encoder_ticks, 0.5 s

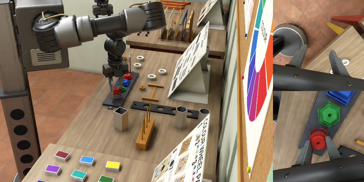R joints 100 10 -119 134 -63 -11 -68, 341 -119 65, 1 0 -100, 99 13 0, 35. L joints 125 62 -122 134 -79 11 69, 380 389 183, 1 0 -100, 100 0 1, 56. Torso joints 739. Base. Camera 64 -1429 860, 24 82 -52, 96 -27 2
3191,2158,698,3576,1326,1926,1275,35,3465,2753,663,3570,1154,2169,2830,56,739,0,0,2048

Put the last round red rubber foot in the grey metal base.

3143,2156,675,3548,1326,1882,1249,0,3465,2753,663,3570,1154,2168,2831,56,739,0,0,2048
